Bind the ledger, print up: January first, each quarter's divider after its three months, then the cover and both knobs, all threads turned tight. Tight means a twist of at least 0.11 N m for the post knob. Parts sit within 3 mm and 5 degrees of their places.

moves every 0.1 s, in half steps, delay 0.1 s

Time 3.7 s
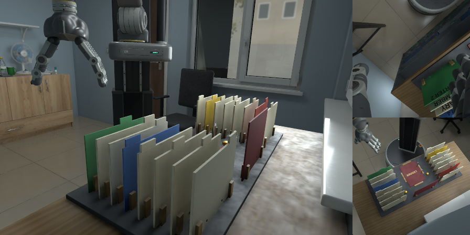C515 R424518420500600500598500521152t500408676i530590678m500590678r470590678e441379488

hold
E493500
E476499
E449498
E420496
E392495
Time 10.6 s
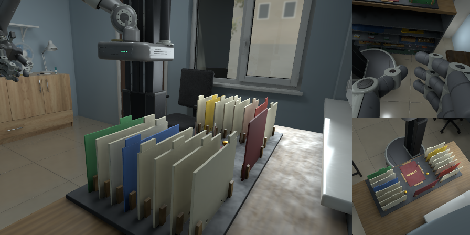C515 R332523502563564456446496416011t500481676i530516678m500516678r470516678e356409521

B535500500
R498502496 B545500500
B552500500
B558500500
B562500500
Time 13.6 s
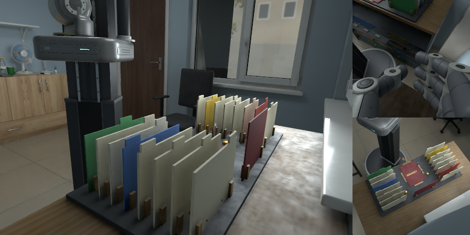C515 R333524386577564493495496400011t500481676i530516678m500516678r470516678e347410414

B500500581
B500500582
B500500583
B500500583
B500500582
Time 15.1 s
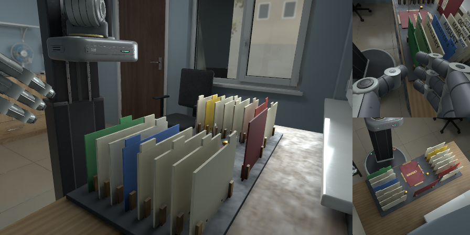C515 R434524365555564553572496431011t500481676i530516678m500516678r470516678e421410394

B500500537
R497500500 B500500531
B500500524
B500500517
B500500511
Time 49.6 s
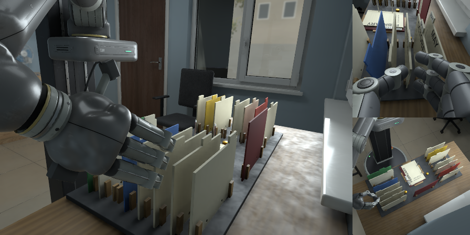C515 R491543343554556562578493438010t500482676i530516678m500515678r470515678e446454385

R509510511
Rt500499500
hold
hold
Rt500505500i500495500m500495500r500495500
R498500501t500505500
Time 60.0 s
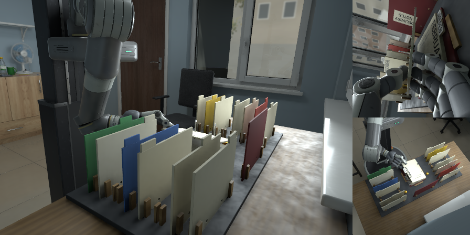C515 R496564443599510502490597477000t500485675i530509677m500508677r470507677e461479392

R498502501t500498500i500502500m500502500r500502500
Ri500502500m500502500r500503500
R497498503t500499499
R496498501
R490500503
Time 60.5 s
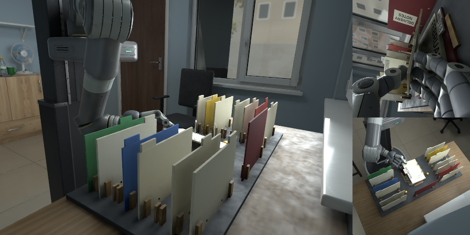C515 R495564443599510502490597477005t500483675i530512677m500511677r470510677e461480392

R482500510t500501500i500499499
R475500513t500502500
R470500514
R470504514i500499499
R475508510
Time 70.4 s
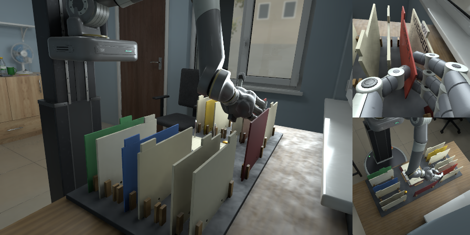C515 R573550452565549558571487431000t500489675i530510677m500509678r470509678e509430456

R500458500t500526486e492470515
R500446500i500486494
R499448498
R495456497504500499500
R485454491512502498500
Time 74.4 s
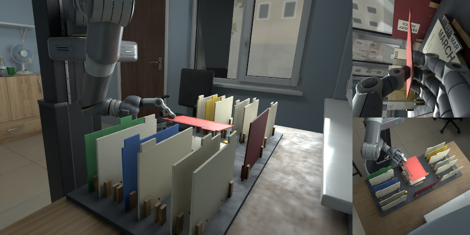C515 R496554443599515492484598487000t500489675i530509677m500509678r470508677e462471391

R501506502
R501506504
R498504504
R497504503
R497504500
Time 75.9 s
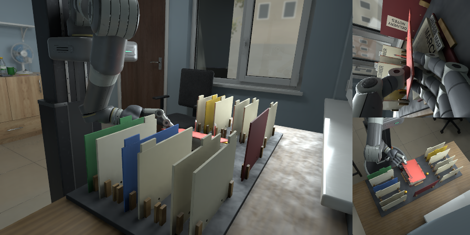C515 R496564444597520490478595478000t500489675i530509677m500509678r470508677e464478393

R498502501t500507497i500496499m500496499r500497499
Rt500499500i500501500m500501500r500501500
R498500501t500498500i500502500m500502500r500502500
Rt500497500i500503500m500503500r500503500
R497500503t500497500i500504500m500504500r500504500
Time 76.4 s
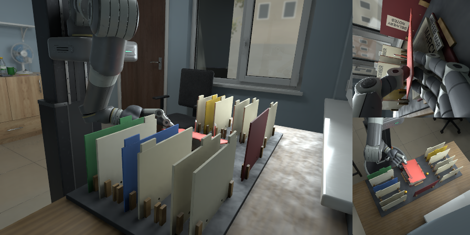C515 R496564444598520490478595478002t500486676i530512678m500511678r470511678e464478393

R489502506
R484506508
R478510511
R473512512t500500499
R475512513i500499499
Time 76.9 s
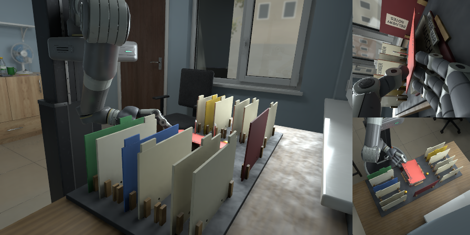C515 R492566446598520490478595478007t500484676i530516678m500514678r470514678e459482391

R478510511
R474508500
R470504491
R473496489498498501500
R481488490496496501500r500501500
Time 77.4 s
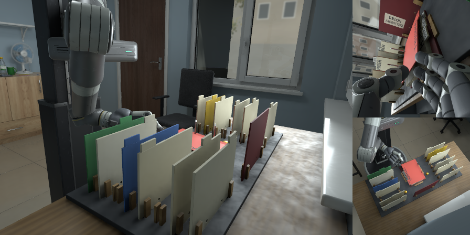C515 R484568446597520490478595478007t500484675i530515677m500514678r470514678e451487389

R495482494490490498500t500499501m500501500
R507480499485484497500i500501501r500502500e521470501
R518476503479478497500t500498501e542460507
R529472507475474498500m500501500e550448510
R539466509469470497500e562432516
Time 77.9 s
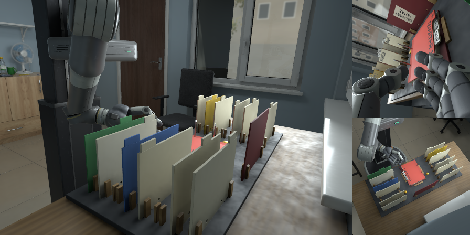C515 R486561446598518504485590459009t500483676i530516678m500515678r470516678e457476389

R544462513465466495500e574424527
R550462516462464495500
R552464519462464495500
R552464522463464497500
R552466525463464497500
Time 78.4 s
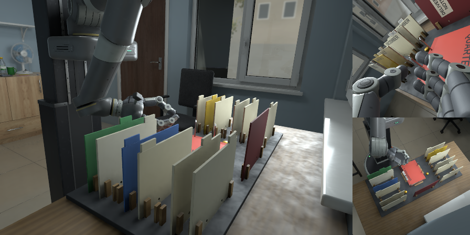C515 R498552451594519528505573432010t500482676i530516678m500516678r470516678e474458397

R551470528462466495500
R551472530462466495500
R550476532461466496500e562418600
R551482533461466496500e555426607
R549488534462466495500e543436605
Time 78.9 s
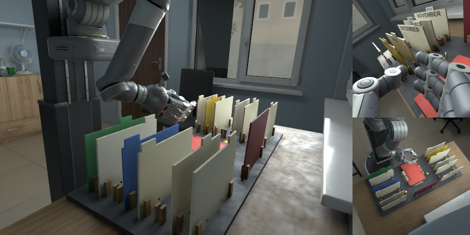C515 R512545459582531549534543416010t500482676i530516678m500516678r470516678e493435420

R548494536463466497500
R540496539463468497500
R531496544462468495500
R515494547461472496500
R500490550461478496500
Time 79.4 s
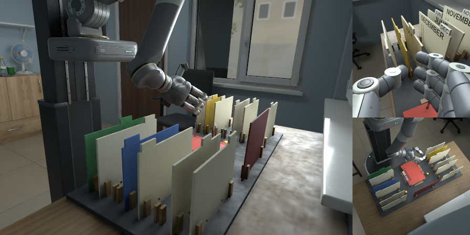C515 R523543472565549558564508423010t500482676i530516678m500516678r470516678e501416454

R488486551465484495500
R483488545469486497500
R484492537476490499500
R491498530483494498500
R506510526
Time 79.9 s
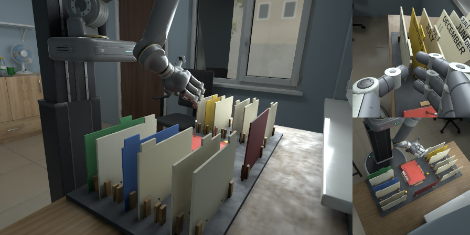C515 R519541483560562551572486432010t500482676i530516678m500516678r470516678e498405473

R519522523497500500500e515518534
R529530525
R530532527
R523526522
R518518516500500500500
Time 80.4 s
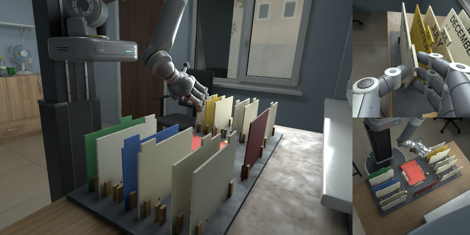C515 R525548490560562550572485432010t500482676i530516678m500516678r470516678e502410480

R509510508
hold
hold
Rm500502501
Rm500503501
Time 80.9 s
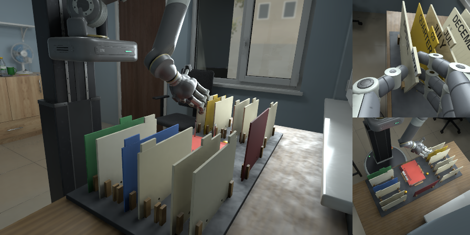C515 R527550491560563550572485432009t500482676i530516678m500514678r470516678e503413482

hold
hold
R503500500t500503500i500496500m500498500r500497500
Rt500505500i500495500m500496500r500496500
R503502500t500505500i500495500m500496500r500496500
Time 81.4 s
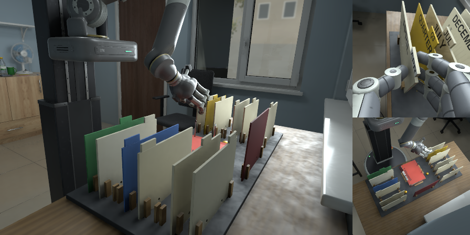C515 R527550491560563550572485432007t500483676i530514678m500513678r470515678e503413482

R503502500t500505500i500494500m500496500r500496500
Rt500500499i500494500m500501500r500496500
R499500498t500500499i500500499r500495500
Rt500506498i500496498m500497499r500498499
R499500498t500518493i500492496m500492497r500494497
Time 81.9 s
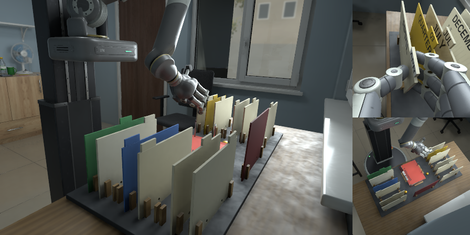C515 R527550491560563550572485432003t500485676i530510678m500511678r470510678e503413482

R499490498t500527487i500486495m500487495r500489495
R499478498t500528485i500484493m500485494r500487494
R500460500r500486494
R500448500
R499450498503500500500
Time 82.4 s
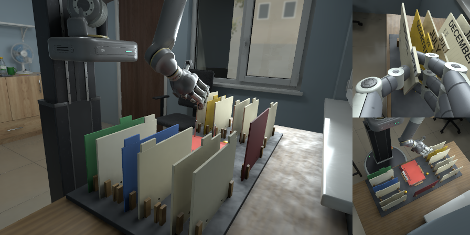C515 R527544491560563550572485432000t500488676i530510679m500510678r470510678e500407482

R499460498504500499500
R496472495510500500500
R491478492518502500500
R487476487528504500500
R483474483534506500500
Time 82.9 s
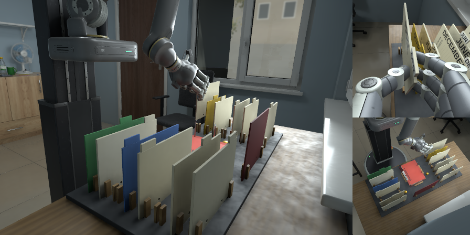C515 R525534490560556557571495430000t500488676i530510678m500510678r470510678e494400474

R480472475540508501500
R474470469545512501500
R472466460548516502500
R470466455547520503500
R469470450544524506500
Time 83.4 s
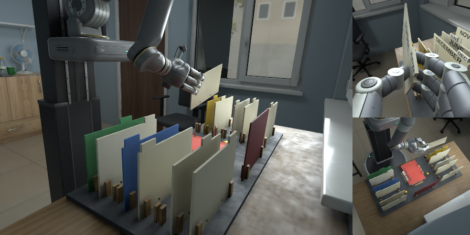C515 R519524480568532566560526425000t500488676i530510678m500510678r470510678e494406448

R471476449542526507500e482534409
R474486446542528507500
R475496448540528508500
R474504449542526510500
R473512452543526508500
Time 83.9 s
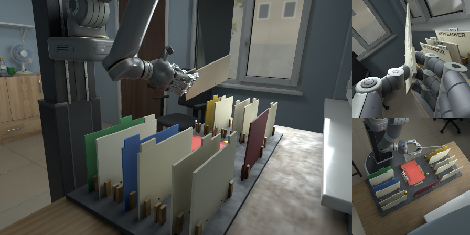C515 R512521467581517556539557427000t500487676i530509678m500510678r470510678e489414429

R475522454540528508500
R475530454539528509500
R473536455539526509500e469576435
R473542458540526511500
R473548458540526511500
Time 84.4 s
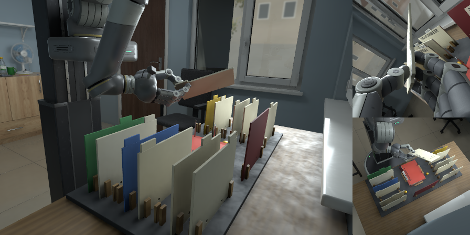C515 R505528454592507538515584448000t500487676i530509678m500509678r470510678e480433407

R472550460540526511500
R473550468537524511500
R477550475532522510500
R482546481526518507500
R486542483521514506500
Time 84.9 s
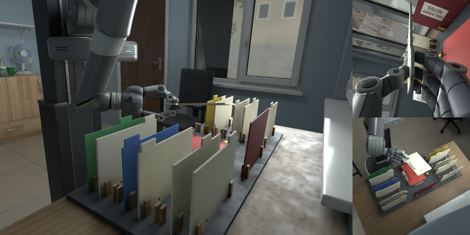C515 R498543444598506516497598481000t500487676i530509678m500509678r470510678e470457395

R491536489514510504500e497542497
R496528495507506502500
R497516500
hold
hold
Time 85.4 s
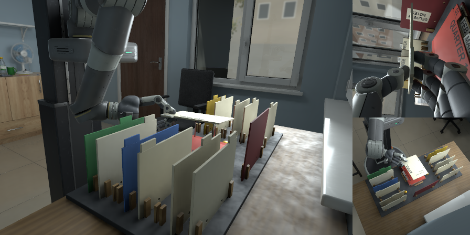C515 R496550442599507512494599489000t500487676i530509678m500509678r470510678e469464394

hold
R502506499500502503500
R502514499e499506498
R502516499501502504500e496506498
R502516496499502506500e495500497
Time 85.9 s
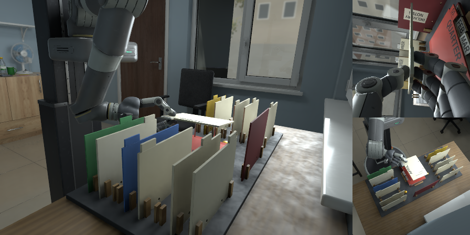C515 R497552442599510511491599489000t500487676i530509678m500509678r470510678e469465394

R500514497e500504500
R500510497e501508502
R501506502e500506500
R501504504
R498504504
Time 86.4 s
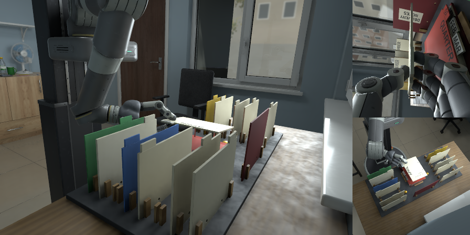C515 R497555442599512510489599488000t500487676i530509678m500509677r470510677e469466394

R498504504
R498504501500500500500
R499506498
R500514497495500504500
R501524502489500506500
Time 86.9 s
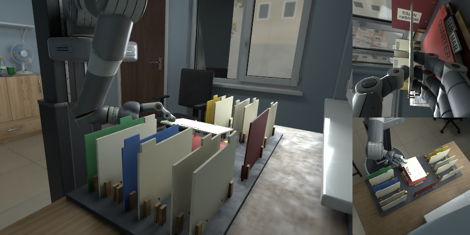C515 R496557442599513510488598487000t500487676i530509678m500509677r470510677e469468395

R503528503488500507500
R503526503489500506500
R501516502
R500506500498500501500
R500500500
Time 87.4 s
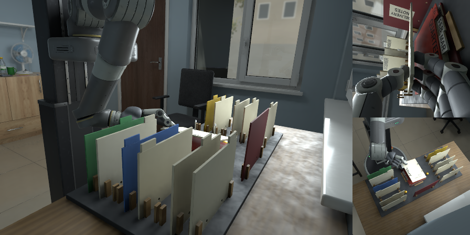C515 R497563442598518509484597480000t500487676i530509678m500509677r470510677e472471396

hold
Rt500521490i500489496m500490496r500489495
R500500500t500507497i500496499m500496499r500496499
R500502500t500499500i500501500m500501500r500501500
R498502501t500498500i500502500m500502500r500503500
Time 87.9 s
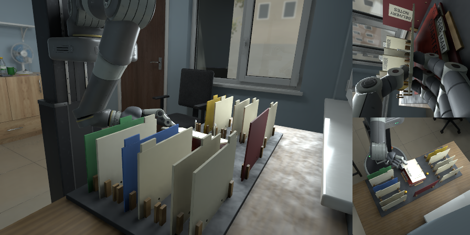C515 R497563442598518509484597480000t500486676i530510678m500510678r470510678e472470397

Rt500498499i500503499m500504500r500504500
R497500500t500497499i500503499m500504500r500504500
R494500499
R487498500t500498500i500502500
R478500502
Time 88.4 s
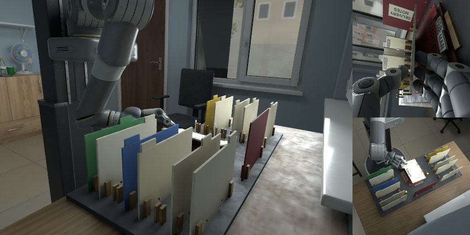C515 R495563442598518509484597480009t500482676i530514678m500515678r470515678e471471396

R467508504
R461516503
R463518502e469528487
R467514501i500499500e475524492
R469510497
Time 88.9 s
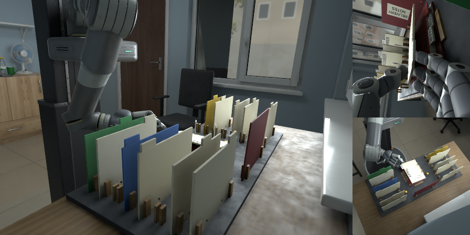C515 R487566443598518509484597480010t500482676i530515678m500515678r470515678e463476392

R467506491
R471494490498500501500
R485480492496498501500
R506464495491496502500i500501500
R525450495486494501500m500501500r500501500
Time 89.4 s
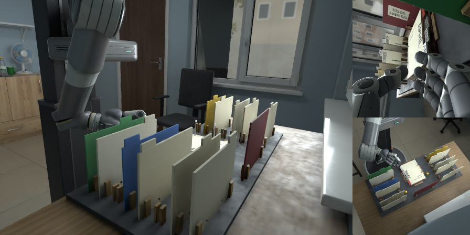C515 R480564441598519509483596478010t500482676i530515678m500515678r470515678e457476389

R543430493480490504500
R555416488474488503500e577378540
R560410482471484503500e584364563
R560412472470482504500
R555418460468480503500
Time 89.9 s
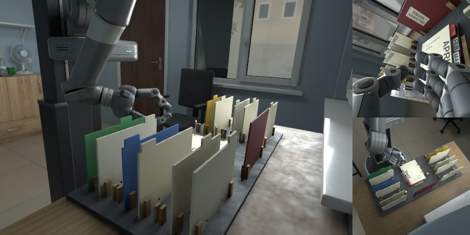C515 R495541436595527517484586452010t500482676i530516678m500516678r470516678e478439404

R549428446470480501500
R544438425469476500500
R540444404467472501500e514426567
R535452385464470501500e504448546
R530460376463466502500e493468519
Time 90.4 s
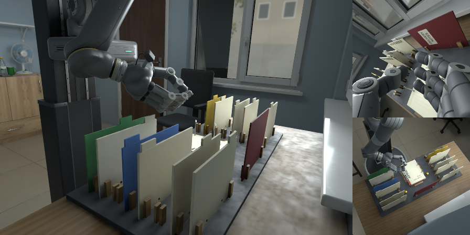C515 R507524414588536530499566425010t500482676i530516678m500516678r470516678e485414424

R522468370463464502500e489488496
R517472367462464501500e486504480
R512482370462466501500e487520469
R508490371463466502500
R503502375463464502500
